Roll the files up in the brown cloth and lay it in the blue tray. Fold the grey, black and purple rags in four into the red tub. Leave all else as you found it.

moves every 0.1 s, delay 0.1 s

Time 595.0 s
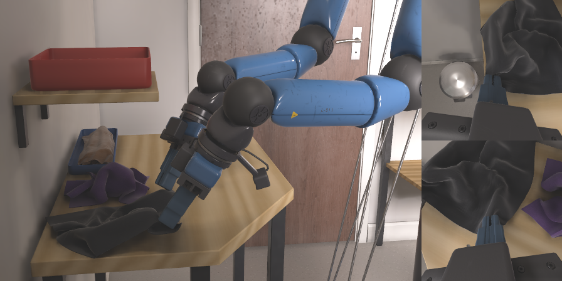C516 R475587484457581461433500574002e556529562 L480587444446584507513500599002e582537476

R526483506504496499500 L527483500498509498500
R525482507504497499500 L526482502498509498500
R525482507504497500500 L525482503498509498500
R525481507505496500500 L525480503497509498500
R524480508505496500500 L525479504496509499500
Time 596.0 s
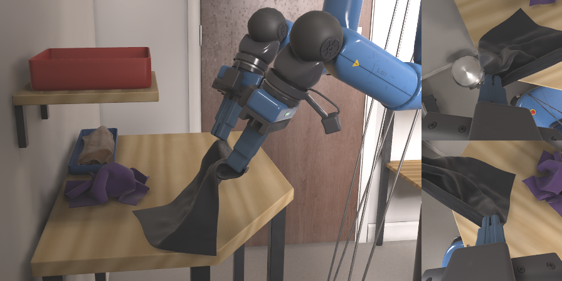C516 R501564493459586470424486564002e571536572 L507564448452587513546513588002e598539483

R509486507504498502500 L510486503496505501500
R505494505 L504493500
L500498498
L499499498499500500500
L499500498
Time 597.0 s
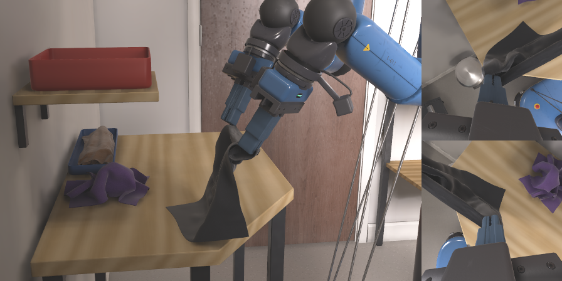C516 R505559495457586472423481561002e573536573 L511559450451587513552517584002e600539485

R499501502
hold
hold
R497494506502499502500 L498492503497501502500
R495485511503498505500 L495484509495504504500
R494476517503498507500 L493476515493507505500
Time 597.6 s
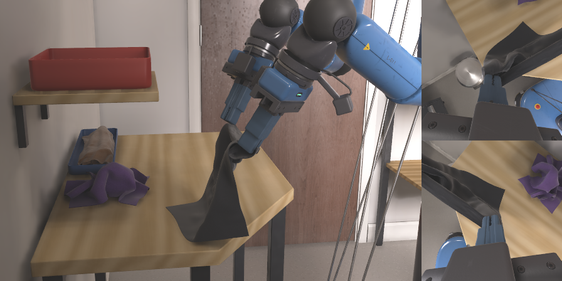C516 R505558496456586472423480561002e573536573 L511558451451586512552518583002e601539485

R492471521503497508500 L492470520492508506500
R491471524503497508500 L491470523492509506500
R490474526504497507500 L489473525493509505500
R487480529504498505500 L487479528493508504500
R485486533504498504500 L485485531493507503500
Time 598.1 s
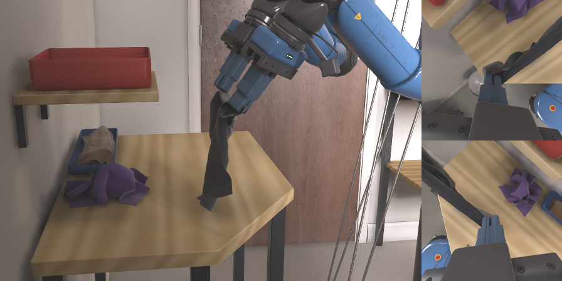C516 R501543507447580473423467555002e574537576 L507544463444582510562534571002e600539485

R484489536504498503500 L484488534493507502500
R484491538504499502500 L484490535493507501500
R484492538504499501500 L484491535493507501500
R483492538504499501500 L484491534493507500500
R483493538504499501500 L484492534494506500500
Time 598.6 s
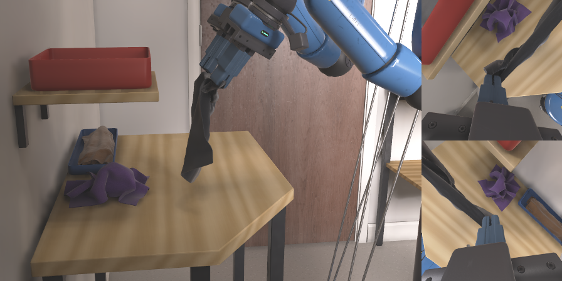C516 R493537525444579475423461550002e574538582 L499537482443582508570544557002e594539484

R482495538503499501500 L483494535494506500500
R481497539503499500500 L481496535495505499500
R481498539503499499500 L481497535497504499500
R480499538503499499500 L481499534497504499500
R480500538503499499500 L481500533497503498500
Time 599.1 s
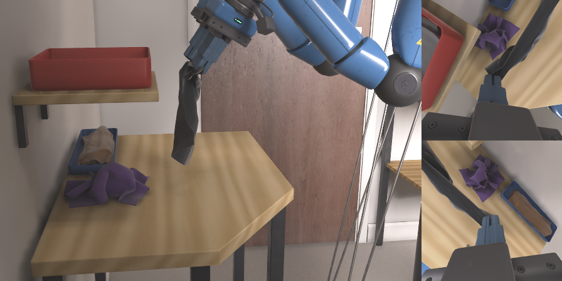C516 R484534545445580477421460546002e572538585 L490534502445583507576547545002e582537488

R480500538502499499500 L481500534497503498500
R481500538502499499500 L482500533498503498500
R484500532 L485500527498502499500
R488500524502500499500 L489500519498502499500
R493500514 L494499509
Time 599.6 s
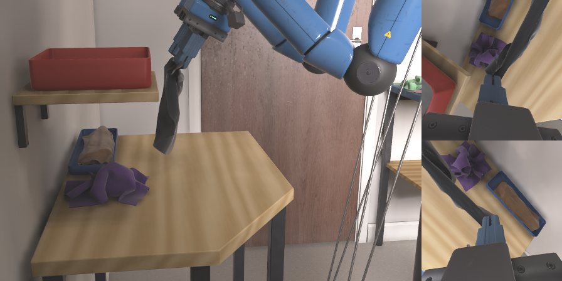C516 R474534563447582476419461543002e566537588 L480534520448585508581545538002e570534495

hold
hold
hold
hold
hold
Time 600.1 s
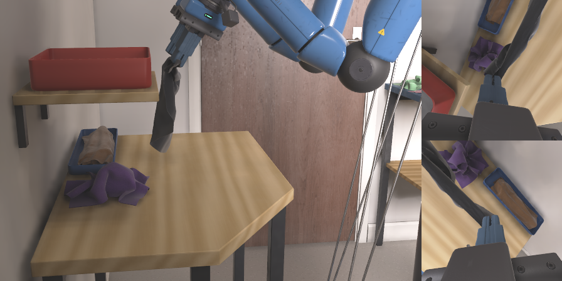C516 R473534566448583477418461543002e564537589 L479534523449586508581545537002e568533497

hold
hold
hold
hold
hold
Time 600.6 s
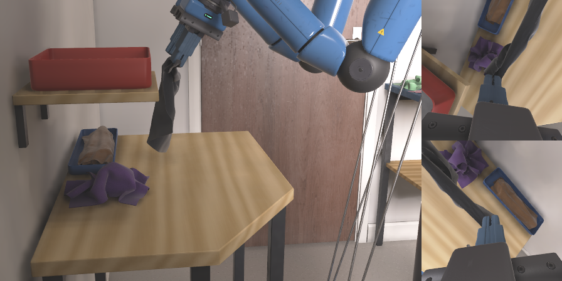C516 R473534566448583477418461543002e564537589 L479534523449586508581545537002e568533497

hold
hold
R494508501501502499500 L495508498500497498500
R492516500500504497500 L493517499501495496500
R500523500499506495500 L499523500503493496500
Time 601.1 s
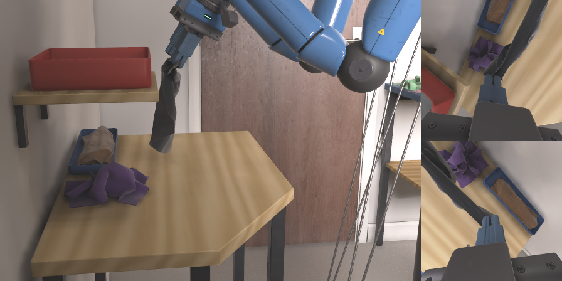C516 R472536566449583477419462544002e564537588 L478535523450586508581544538002e568533497

R510527501497507494500 L509527501506490496500
R519527503496507495500 L520528503507488495500
R525526504496507495500 L526526504507488496500
R525525504497508495500 L525524503507488497500
R521523503497508495500 L521523503507487497500
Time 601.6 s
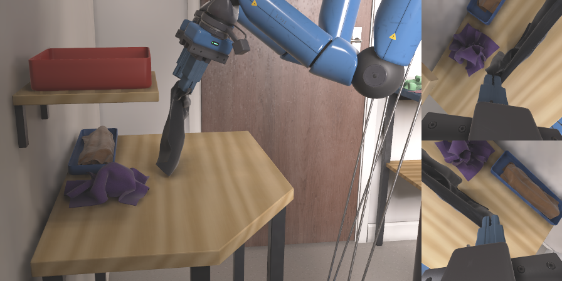C516 R479550566455587478421473556002e574538590 L485550524456589509576532557002e576536494

R517523503496508495500 L518523502507487496500
R516523502496509496500 L516523502506487496500
R516522502497509496500 L516522503506487497500
R517521502497509496500 L517521503506488497500
R518521502497509495500 L518522502506488497500
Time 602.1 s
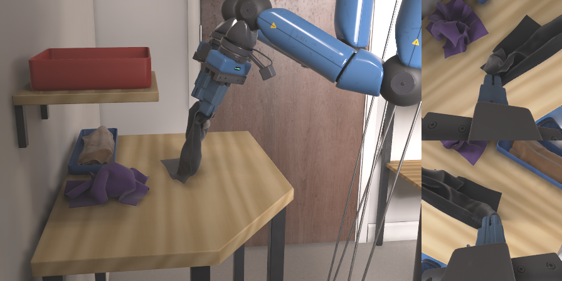C516 R489562568459589480430483569002e587539592 L495562526459591509561520577002e588538491

R518522502497509495500 L518522502506487497500
R517523502497510496500 L517522502505487497500
R516523502497510496500 L516522502505487497500
R516523503497510497500 L516524502504486498500
R516524503498511497500 L516525502503486499500
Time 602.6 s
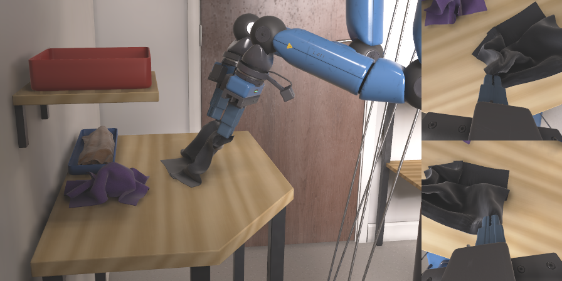C516 R499575569463591482443493582002e597539594 L505575527462592509540508591002e597539487

R516525502498512497500 L517524502503486499500
R517525501498511498500 L517524502503486499500
R517525502499511498500 L516525502503486499500
R516525502499512498500 L517526502503486499500
R514522502499510499500 L515522502502488499500
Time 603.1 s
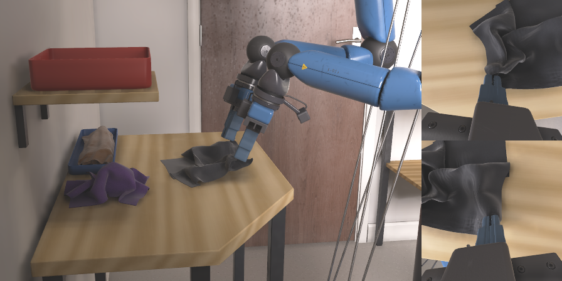C516 R508589570464592487462499592002e607537597 L514589528462592504514502599002e603539483

R512517502499507499500 L512517502501492499500
R507509501 L506509501
R503503500500501500500 L502502500500499500500
R500500500500501500500
hold
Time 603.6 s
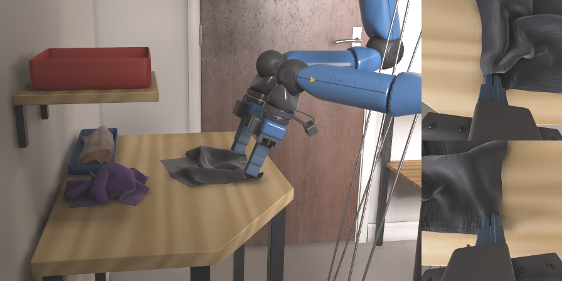C516 R513597571464593490473500596002e611536599 L519597529463593500501500600002e605539481

hold
hold
L499500500
hold
R499500500
hold
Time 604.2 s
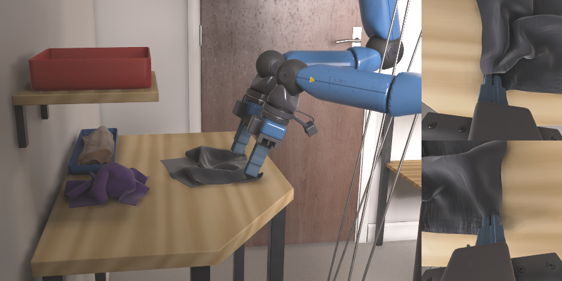C516 R513597571464593490473500596002e611536599 L519597529463593500501500600002e605539481

hold
hold
R501503501500503500500 L501503499500497500500
R502506503500505500500 L502506497500494500500
R502506503500504500500 L502506497
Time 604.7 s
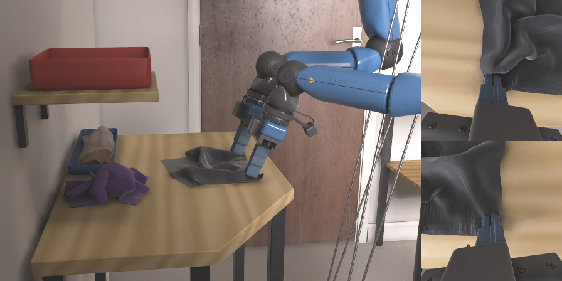C516 R513598571464593491476500597002e611536599 L519598528463593499498500600002e605539481

R501505503500502500510 L502505498500499500510
R501504505 L502505495
R500504507501500499520 L502504493500500499520
R499504507 L502504492
R500502507500500500520 L502502493500500499513
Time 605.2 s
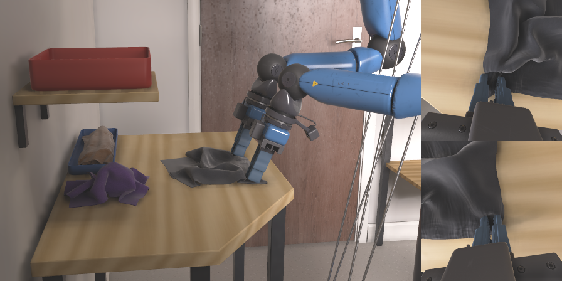C516 R513599574463593492479500598016e612535598 L520599526462593499496500600021e606539481

R501502507 L503502493
R502502507 L504502494499500500500
R505502506 L506502495
R508502505 L509502496
R512502505 L512502498
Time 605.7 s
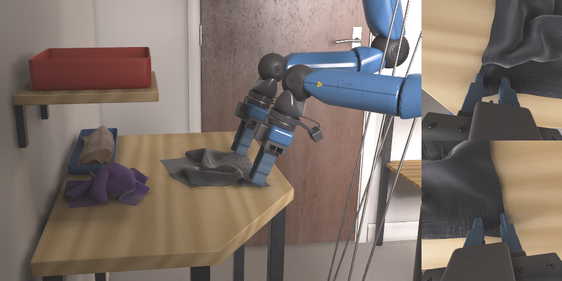C516 R514599577463592491479500598028e614535597 L522599523462593498496500600028e609539479

R514502505 L515502499
R515502505 L516502499
R515502504 L516502500
R513502503 L514502500
R510502502 L511502499
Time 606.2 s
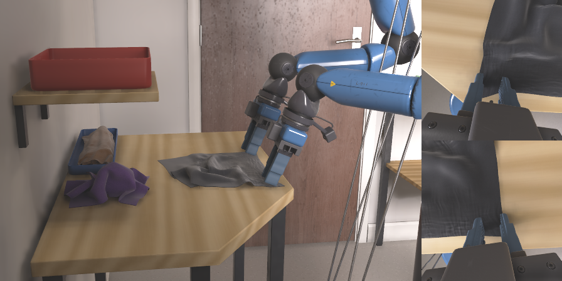C516 R522599579463592491478500598028e620532598 L529599523462592499496500600028e613538475

R506502502 L506502500
hold
R501502501
hold
R501501501501499499497 L501501499500500499497
R499496501501496498500 L500496499500503499500
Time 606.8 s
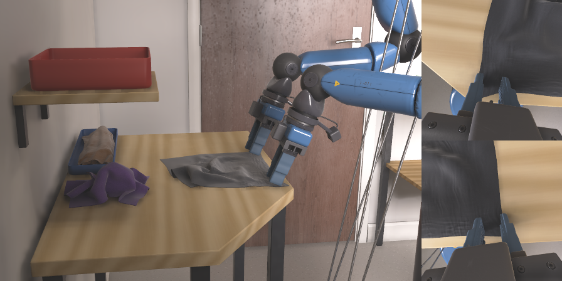C516 R524599579463592491478500598028e623531599 L531599524462593499496500600028e614537473

R496490500501493498494 L497490499499507498495
R491485498501489498500 L491485499499511497500
R488483497502486497500 L486483500499515497495
R483486496503484497500 L482486501498516497500
R479491494503484498496 L479490501497516497500
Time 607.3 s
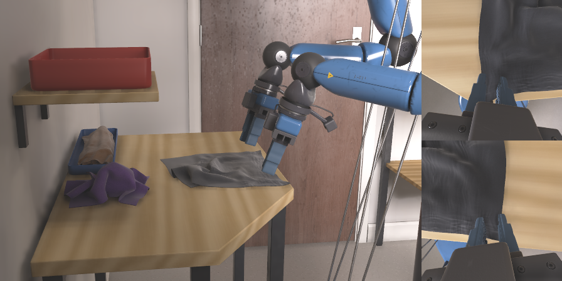C516 R519592578469594488460499592022e618533596 L527592523467594504516501599021e614538476

R478493494503484498500 L477492501497515497500
R478492494503484498497 L477492501498515497495
R478492494503485498500 L478493501498516498500
R479492494503485498500 L478492501497516498500
R479492495503484498500 L478492501497516497500
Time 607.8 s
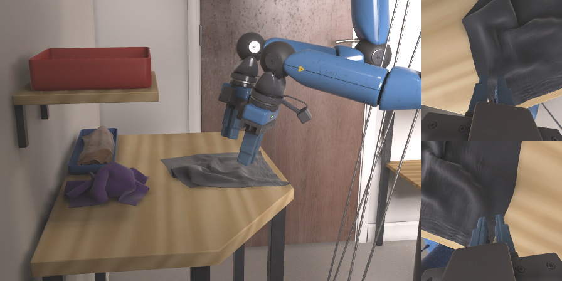C516 R507588575477596485434496575015e602538594 L514588524474596509545504589016e603539484

R479492495503484498496 L478492501497516497496
R479495494503484498500 L479494501497515498500
R479497494504484499500 L480497501496514499500
R479500493505485499500 L482500501495514500500
R479503493505485499497 L483502501495513501497
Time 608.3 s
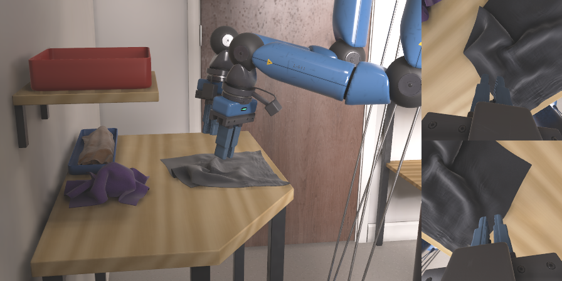C516 R495585572485598486414494550011e584539592 L502585524480598509569507572012e589538489

R479504494504485500500 L484502501495513502500
R479504493504485500500 L484503502494513502500
R479504493505485499500 L483503502494513501500
R479503494505485499500 L483503502494513501500
R478503494505484500500 L483503501494513501500
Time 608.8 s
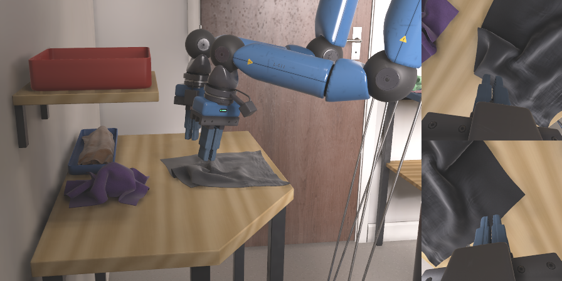C516 R483588568490599491403492522007e569538589 L493587525480598503585516551007e580537493

R478504493505484500497 L484503501494513501497
R479504493505485499500 L484502501495513501500
R480503494504486499500 L484502501495513501500
R484502495503488500500 L487502501496510501500
R488502497503491500500 L491501501497507501500
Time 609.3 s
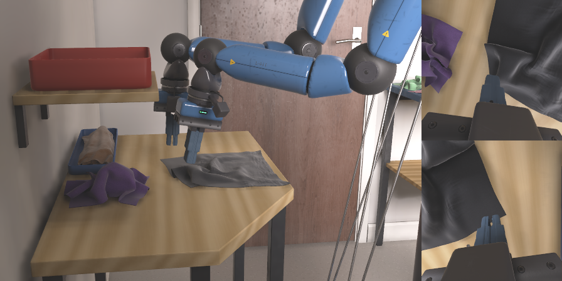C516 R472590564493600497400493493000e554533584 L484588526479598498594521526000e571534497

R494501498 L496500501498504501500
hold
L500499500
hold
hold
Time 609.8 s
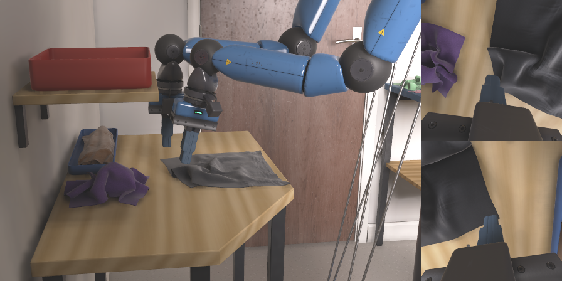C516 R469590564493600499401493487000e551532583 L482589526478597497595523521000e569533498

hold
R500506500500497500500 L498507499501496500500
R500512500500494500500 L497515498502492500500
R500514501500493501500 L497517498502490500500
R500513500501494501500 L497516499502490501500
R501513500501496500500 L498514499
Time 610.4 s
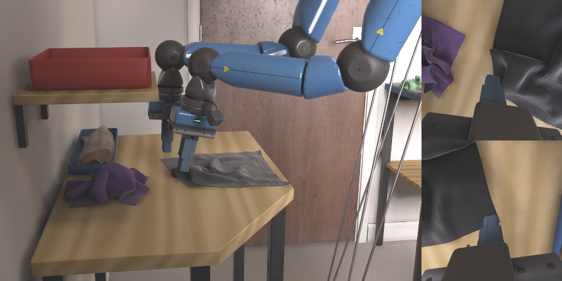C516 R469594564493600499402493480000e551532583 L481594525478598497592522531000e568532498

R500512500 L501512500
R500509500 L502509500
R500506500 L501506500
L501503500
hold
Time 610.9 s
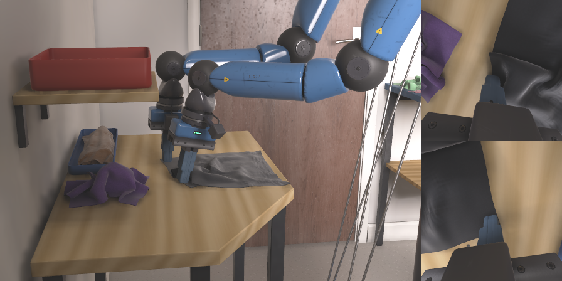C516 R469600564493600499403493476000e550531583 L481599525477597497591522536000e568532498

R499502502500501500500 L498503499500502499500
R499502504500502500500 L496503497499504500500
R498502507499504500500 L493503496498507501500
R498502509499505499500 L491503495498510501500
R498502510500505499500 L490503494497511501500
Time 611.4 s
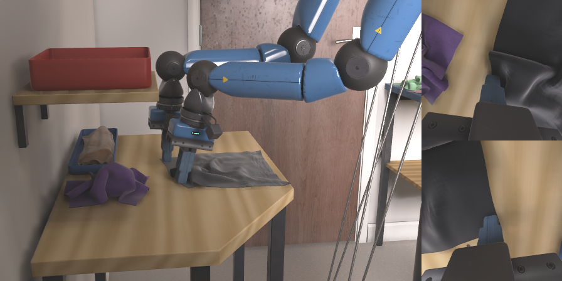C516 R469600565492600499402492480000e550531584 L479599524476597497592524530000e567532498

R497502510500505500500 L490503494497511501500
R497502510500505500500 L489503494497511501500
R497502510500505500500 L490503494497511501500
R497502509500504500500 L492503495497509501500
R498502507500503500500 L493503496498507501500
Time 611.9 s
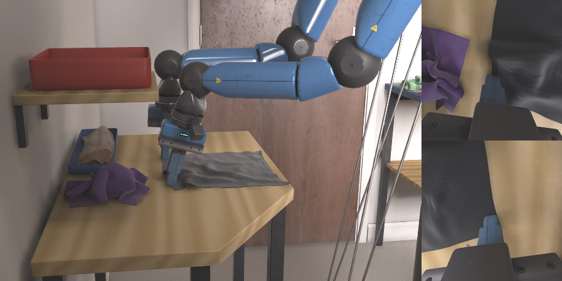C516 R467600570493600499401493489000e549531585 L474599522474596497596527509000e564531498

R499502504500502500500 L496503497
L499503498499501500500
hold
hold
R501495500500500500507 L502496500500500498507
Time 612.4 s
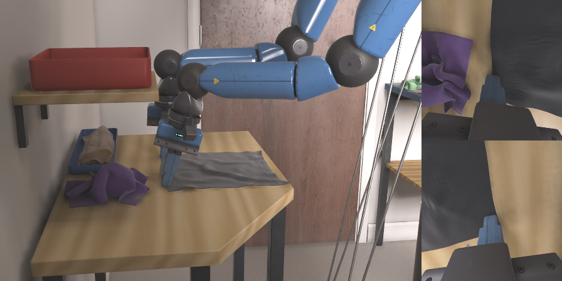C516 R467600572493600499401493492000e549531586 L472599521472596497596528502000e563530497

R503489501500499500511 L505490500500499497511
R509485502500498500500 L511486500501497496500
R516484504500497501520 L520485499502496495520
R521487505500497501500 L526487498502496494500
R523491506500497501516 L530491498501495493509
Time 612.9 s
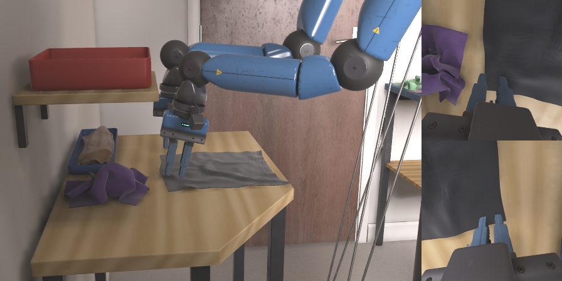C516 R472594574492600499401492488019e555534587 L478593520479598498598521507020e566532497

R524494506500497501500 L531494498501495493500
R525497506500498500504 L530496499502495493504
R527500506501499498500 L530500501502497493500
R528503505501499496504 L530503503501499493503
R529505504501500494500 L530506504500500494500
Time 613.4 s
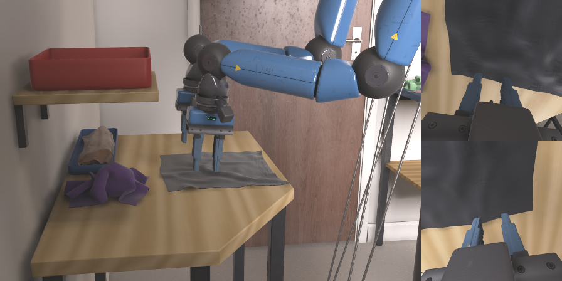C516 R486592577493600499401493484036e568538589 L496592520493600499599508515036e575535494

R528507503501500494500 L528508504500500494500
R520510502500500496500 L520509502501500496500
R511512502 L511511501501500498500
R504513501500500499500 L504513501
R500512500 L501513500
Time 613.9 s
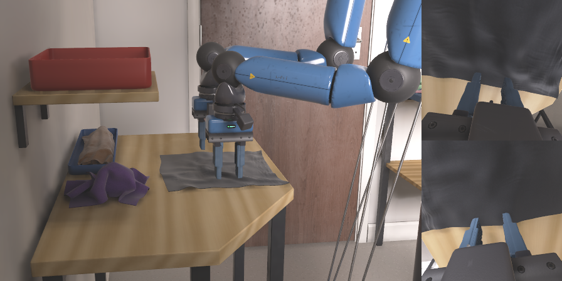C516 R497597578500600500401500484036e576539590 L506597521500600500599500515035e581537492

R500510500 L500510500
R500507500 L500507500
hold
L500502500
hold
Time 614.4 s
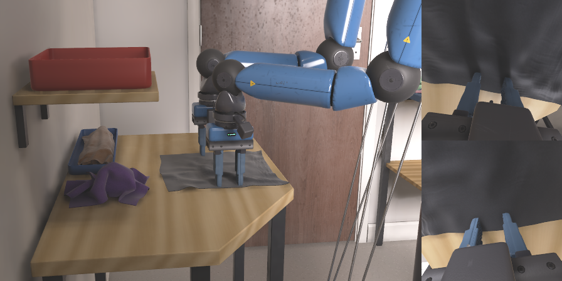C516 R497600578500600500401500484036e576539590 L506600521500600500599500515035e581537492

hold
R500503500500500500493 L500502500500500500493
hold
L500502500500500500493
hold
L500502500500500500493
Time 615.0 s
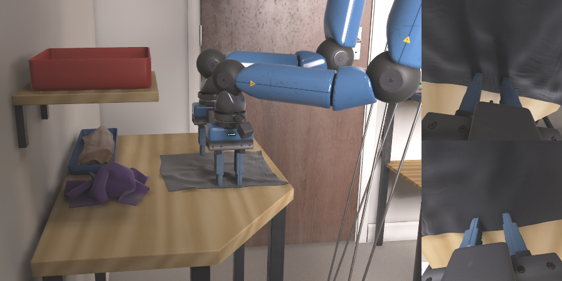C516 R497600578500600500401500484034e576539590 L507600521500600500599500515029e581537492

R500502500500500500493
L500502500500500500493
R500503500500500500493
L500502499500500499494
R500502500500500499494
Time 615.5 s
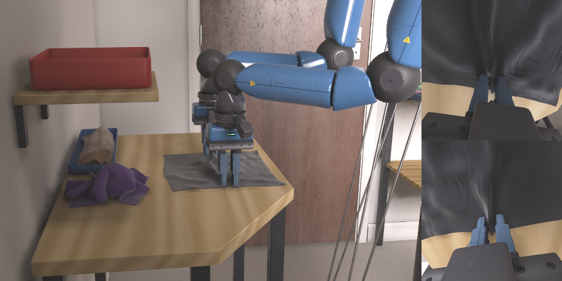C516 R497600578500600500401500484016e576539590 L506600522499600500599501515015e581537492

L500502500500500500497
R500503500500500500497
L500502499500500500497
R500502500500500500497
hold
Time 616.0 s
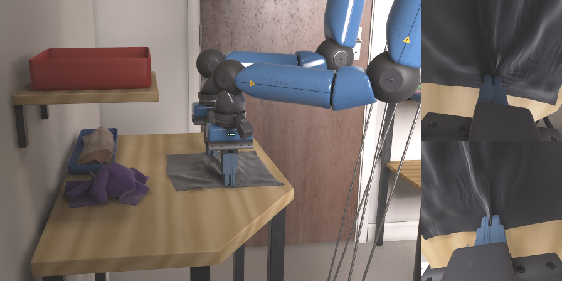C516 R497600578500600500401500484004e576539590 L506600521500600500599500515002e581537492

hold
hold
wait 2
R501495500 L502495500
R503486501 L504486500
R506475502 L506475500
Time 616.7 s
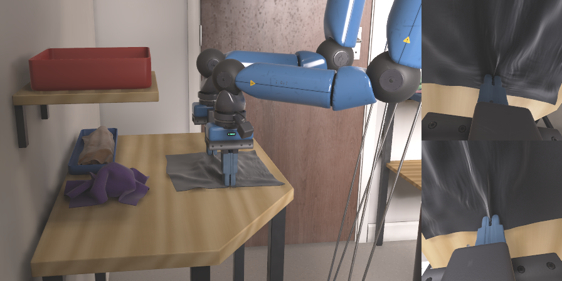C516 R497599578500600500401500484002e576539590 L507599521500600500599500515002e581537492

R510468502499500501500 L509467500499500501500
R514466502499500502500 L513465501499500503500
R516466503500500503500 L517467501499500503500
R518469503500500504500 L519469502500500503500
R520472503500500504500 L520472502500500504500
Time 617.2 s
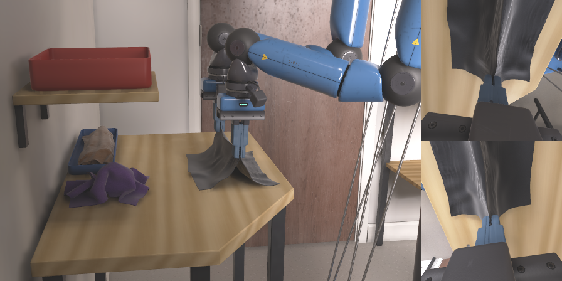C516 R503583579496600499401496484002e583539591 L513582522496600499599504515002e587538491

R525477503500500504500 L524478503499500504500
R530483504499500504500 L530483504499500504500
R533487505499500503500 L533487504499500504500
R534490505500500503500 L534490504499500503500
R534495504500500502500 L534495504
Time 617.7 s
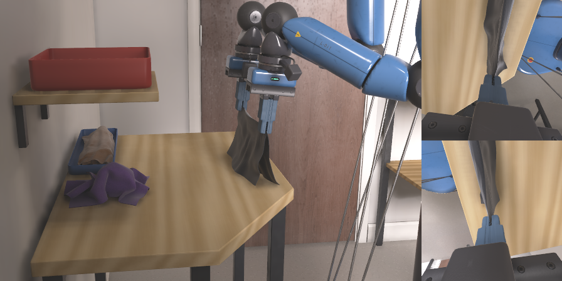C516 R518571582489599498402488484002e600538594 L527571524488599498598512515002e599539486

R533500504500500501500 L534500504500500501500
R532505504 L532505504500500500500
R530511504500500499500 L529511504501500498500
R523520504500500496500 L523520503501500495500
R515528502501500493500 L515528502501500494500
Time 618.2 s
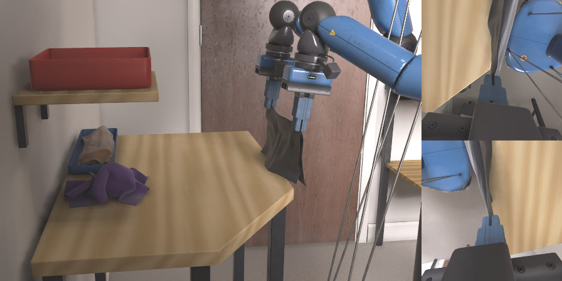C516 R536572584487599498402487484002e620532597 L546572526487599498598513516002e610538477

R508527501501500493500 L508526501501500494500
R503519501501500496500 L503519500501500495500
R501510501501500498500 L501510500
L501503500
hold
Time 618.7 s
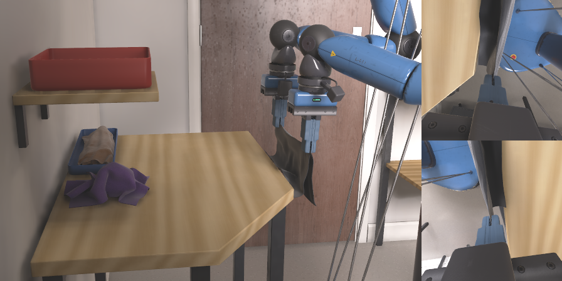C516 R541583585496600500401496484002e622532598 L550583527496600500599504516002e612538475

hold
hold
hold
hold
hold
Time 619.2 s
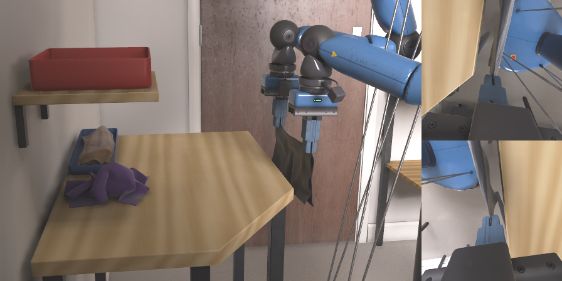C516 R541583585496600500401496484002e622532598 L550583527496600500599504516002e612538475

hold
hold
hold
R493504499500500499500 L494504499500500499500
R486508498 L486508498500500498500
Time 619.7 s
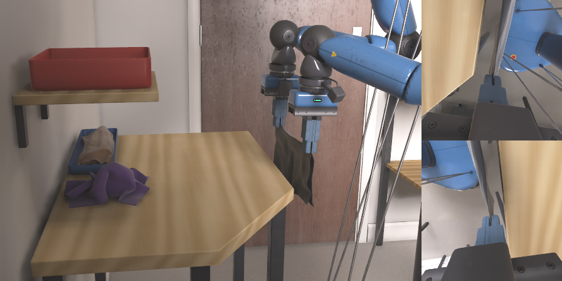C516 R541583585496600500401496484002e622532598 L550583527496600500599504516002e612538475

R478512497500499498500 L479512497500500498500
R472514497500499497500 L473514496500499498500
R468511496 L469511496
R465508495 L467508496
R465506495 L466507496
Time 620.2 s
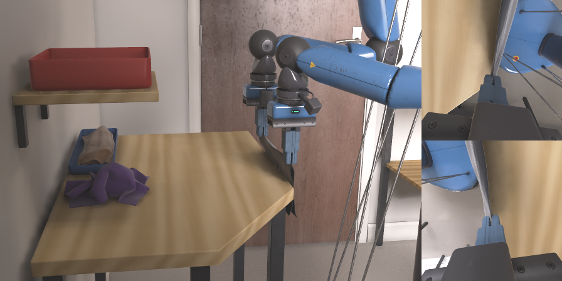C516 R528590583500600500401500484002e607537595 L538589525500600500599500517002e605539482

R466506496 L465506495
R466506496 L466505495
R466506496 L467505496
R466505496 L466505496500500500500
R466504495500500499500 L465505495500500499500
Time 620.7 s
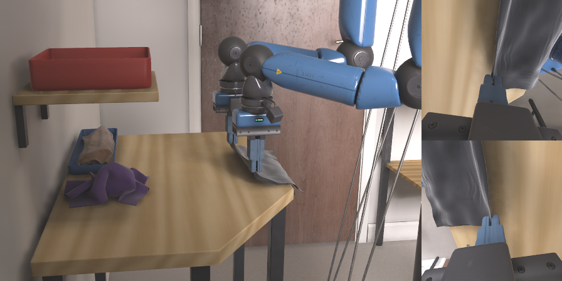C516 R509593580500600500401500484002e588539592 L519593523500600500599500516002e592539489

R465504495 L465504495500500499500
R465504496501500499500 L465504496500500499500
R466505496501500498500 L466505496500500498500
R468505495500500498500 L468505495500500498500
R474504496500500499500 L474504496
